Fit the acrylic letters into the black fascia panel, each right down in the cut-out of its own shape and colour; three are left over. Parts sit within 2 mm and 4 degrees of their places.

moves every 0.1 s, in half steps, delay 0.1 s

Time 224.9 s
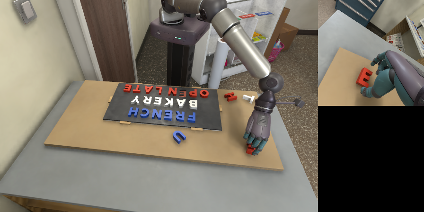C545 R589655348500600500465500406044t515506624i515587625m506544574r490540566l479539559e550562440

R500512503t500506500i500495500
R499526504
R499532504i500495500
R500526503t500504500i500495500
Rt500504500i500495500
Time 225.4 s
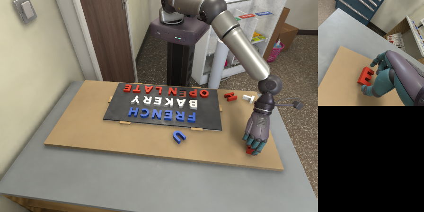C545 R589659348500600500465500406036t515512624i515582625m506544574r490540566l479539559e551566440

R500506503t500504500i500495500
Rt500504500i500495500
Rt500500501i500499500
Rt500505500i500494499m500500499r500500499l500500499
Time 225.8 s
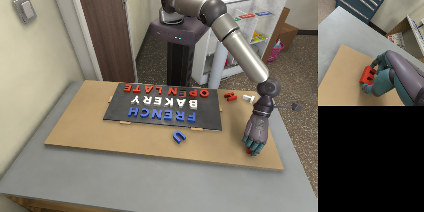C545 R589660348500600500465500406031t515514625i515577626m506544574r490540566l479539559e551566440

Rt501511499i501490499m500500497r500500497l500500497
Rt501513498i501488498l501500497
Rm500500497r500500497
Rt501514498i502486498m500500497r500500497l501501498
Rm500500497l500500498
R497494503m500500497r500500497l500500498
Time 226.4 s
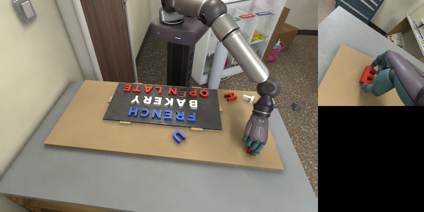C545 R589660348500600500465500406029t515516624i515576625m506544569r490540561l479540555e551567440

R499474504i501486498m500500497l500500498
R497454506m500500497r500501497l500501498
R487446521
R470452544500498500500m500501497r500501498l500501498
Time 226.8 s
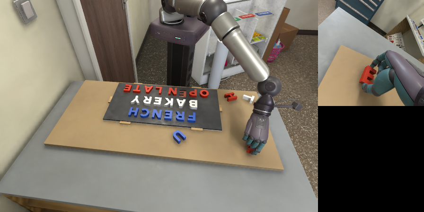C545 R589658348500600500465500406029t515516624i515576626m506544566r490540559l478540553e550564440

R448464575500494500500
R426474599500492500500e475372534
R414486617500492500500r500501499l500501499
R408492626501492501500
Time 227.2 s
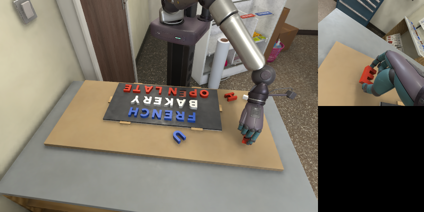C545 R583651357500600499468499405029t515516624i515576626m506545563r490541557l478541551e546548443

R407498630501490501500
R407498630503490500500r499502499e507412561
R407500630503490500500e516422564
R409500630503492500500e520434562
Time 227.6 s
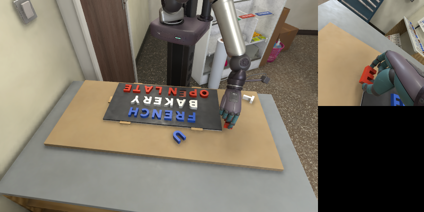C545 R568651376500600499473499404029t515516624i515576626m506545563r490542556l478542551e545530452

R407500630501492501500e499442549
R407500630501492501500e462448530
R405500629503490500500e428452513
R409500627501490499500e411458504
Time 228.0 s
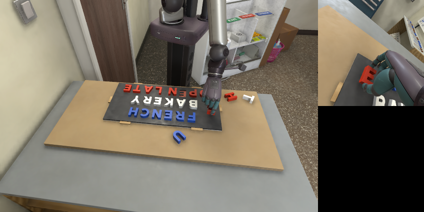C545 R552651398499600499478499403029t515516624i515576626m506545563r490543555l478542551e542518461

R415498622501490499500
R424498616500490500500
R431500603500490500500
R439506592500492500500
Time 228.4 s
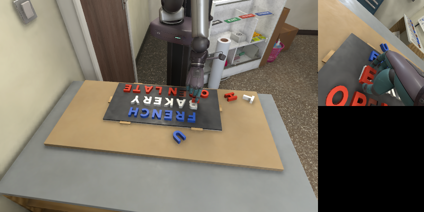C545 R538651417499600500483500401029t515516624i515576626m506545563r490543555l478542551e529513461

R449510574500494497500
R459516561
R469520545500496500500
R479524533
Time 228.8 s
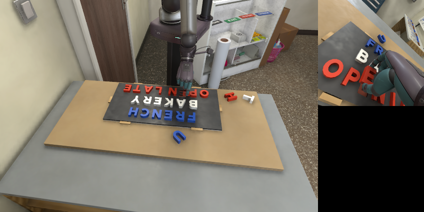C545 R530653428500600500486500401029t515516624i515576626m506545563r490543555l478542551e521514459

R487522521500498500500
R492518514
hold
hold
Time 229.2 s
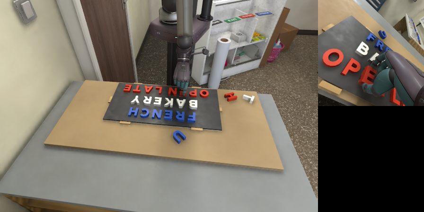C545 R528656431500600500487500401029t515516624i515576626m506545563r490543555l478542551e519517456

hold
hold
R499502501
R499506501500502500500
R499510501
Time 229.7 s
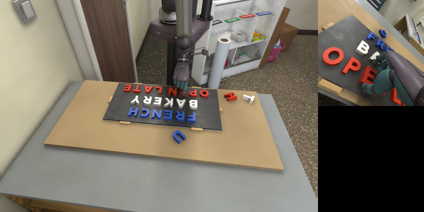C545 R528656431500600500487500401029t515516624i515576626m506545563r490543555l478542551e519518455

R499512501
R499512501
R499510501
R499508501
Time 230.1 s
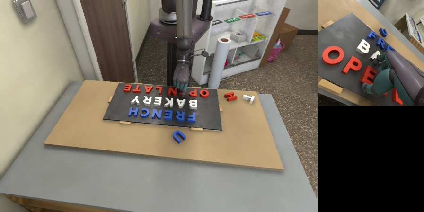C545 R528658431500600500486500401029t515516624i515576626m506545563r490543555l478542551e519520453

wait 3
R500500503t501511499i501490499
R500498503t500504500i500497500
R500496503t500499500i500501500
Rt500497500i500503500
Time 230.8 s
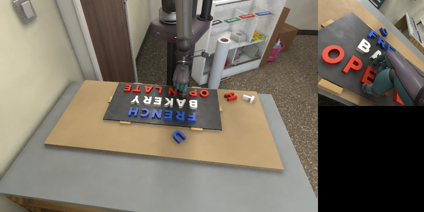C545 R528659431500600500486500401031t515515625i515576626m506545563r490543555l478542551e519521452

R500494503t500495500i500505500
R500490503t500492500i500509500m500499505r500498504l501498503
R500474503t500495500i500507500m500498507l500499503
R497458503m500499507r500498507l501498505
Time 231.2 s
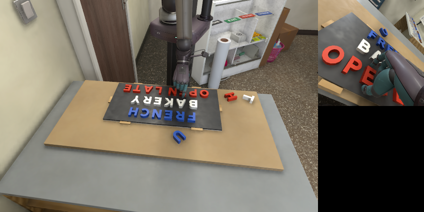C545 R528658431500600500486500401041t515508625i515584626m506544566r490542558l478541552e519519454

R494448503m500500506r500500504l500499503
R490444504r500500502
R484434504t500501500m500501503r500500502l500500502
R477422506
